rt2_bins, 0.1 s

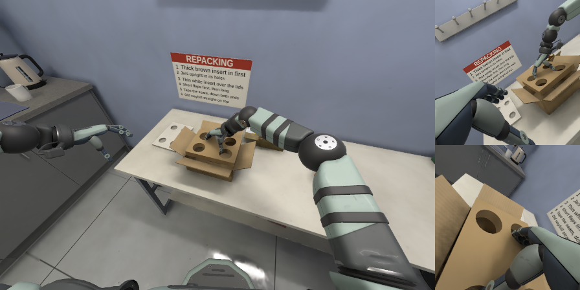R 613 40 142, -13 11 -99, 70 72 -1, 81, tips 13 -13 102, 17 94 101, 3 89 105, -10 93 100. L 449 338 300, 10 -42 -90, -91 33 -25, 81, tips 13 10 103, 18 -89 104, 3 -89 105, -11 -90 102. Base. Head 2 46. Camera 135 6 646, 69 3 -72, 4 -100 0

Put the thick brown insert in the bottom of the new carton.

0 128 130 126 130 128 128 11 128 128 128 128 128 128 128 128 128 128 128 128 128 128 128 128 128 128 0 128 128 128 128 128 128 128 128 128 128 128 128 128 128 128 128 128
